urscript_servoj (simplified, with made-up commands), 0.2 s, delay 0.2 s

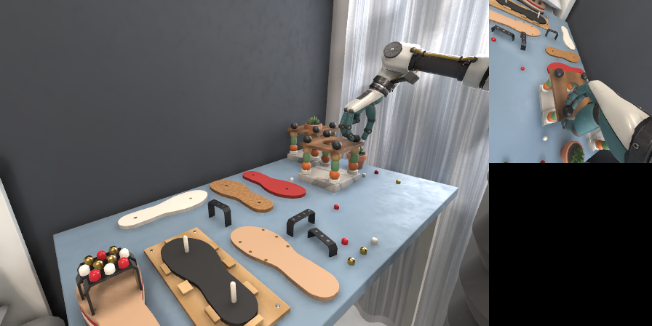R joints 15 43 88 69 -79 -48, 467 -410 148, -1 -1 -100, 68 73 -1, 26, tips 15 26 124, 24 67 125, 6 67 125, -10 42 58, -21 41 54. Torso joints 439. Base. Camera 141 373 346, 69 -64 -33, -69 -72 -4
servoj([0.2679, 0.7465, 1.5274, 1.2067, -1.3738, -0.8440])
rq_move(185)
set_thumb([0.015, 0.026, 0.124])
set_index([0.024, 0.067, 0.125])
set_middle([0.006, 0.067, 0.125])
set_ring([-0.010, 0.042, 0.058])
set_little([-0.021, 0.041, 0.054])
set_torso([0.439])
set_base([0.000, 0.000, 0.0000])

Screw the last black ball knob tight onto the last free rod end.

servoj([0.6235, 0.5969, 1.0924, 1.1446, -1.8663, -1.6192])
rq_move(187)
set_thumb([0.015, 0.025, 0.124])
set_index([0.024, 0.066, 0.125])
set_little([-0.021, 0.041, 0.053])
set_base([0.000, 0.000, -0.0001])
